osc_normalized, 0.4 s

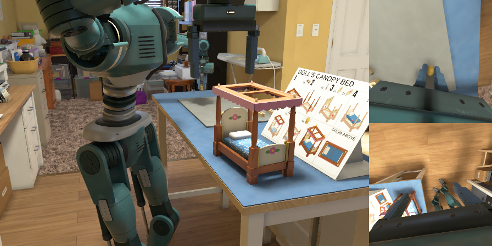R 455 -346 361, 0 0 -100, -72 -70 0, 110. L 63 617 116, 0 0 -100, -99 -16 0, 18. Base. Camera 643 -988 462, -37 88 -30, 92 39 -1

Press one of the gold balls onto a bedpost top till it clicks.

[0.000, 0.000, 0.000, 0.000, 0.000, 0.000, -1.00, 0.453, -0.329, 0.240, 0.004, -0.002, 0.029, 0.99, 0.000, 0.000, 0.000]
